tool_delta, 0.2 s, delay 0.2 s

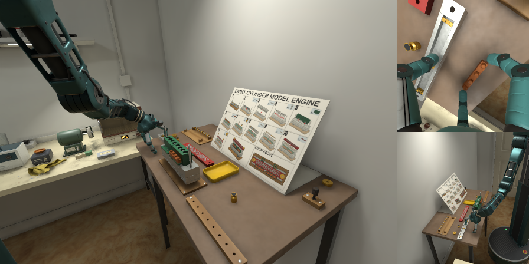R -231 366 804, 23 96 13, -84 26 -47, 96, tips 0 -56 153, 49 28 152, -49 28 152. Base. Camera 395, -3 37 93, 100 7 0

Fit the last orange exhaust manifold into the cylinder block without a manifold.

R500500501500500501494t500505500i496498500m504498500 B500500500
